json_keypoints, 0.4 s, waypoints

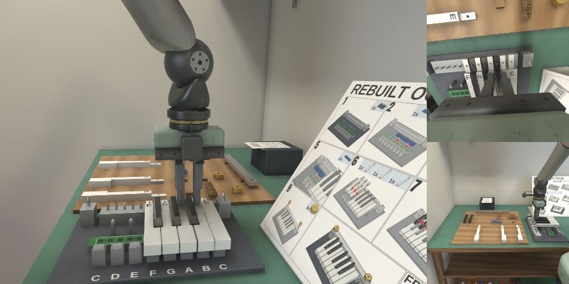R 146 -420 59, 0 -2 -100, -2 -100 2, 16. Base. Camera -345 -347 262, 95 -22 -21, -21 -98 4
{"arm": {"points": [145.8, -417.2, 179.2, 146.0, -401.9, 58.9, 145.4, -437.4, 59.6]}, "base": [0.0, 0.0, 0.000]}

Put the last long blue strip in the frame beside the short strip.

{"arm": {"points": [150.9, -417.4, 199.2, 151.2, -394.5, 78.7, 150.4, -445.0, 79.7]}}
